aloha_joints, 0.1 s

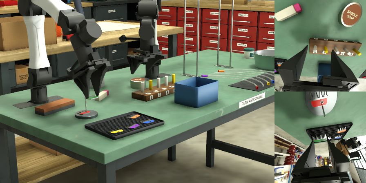R joints 2 -4 117 36 89 -2, 396 -288 95, 51 4 -86, -8 100 0, 41. L joints 45 22 82 78 88 44, 267 39 108, -4 1 -100, 2 100 1, 75. Camera 1604 -1136 490, -73 63 -26, 66 75 -1
[0.793, 0.385, 1.424, 1.369, 1.544, 0.773, 1.00, 0.028, -0.075, 2.048, 0.633, 1.546, -0.041, 0.54]

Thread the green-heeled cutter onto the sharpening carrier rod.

[0.793, 0.385, 1.424, 1.369, 1.544, 0.773, 1.00, 0.066, -0.229, 2.145, 0.693, 1.574, 0.014, 0.48]
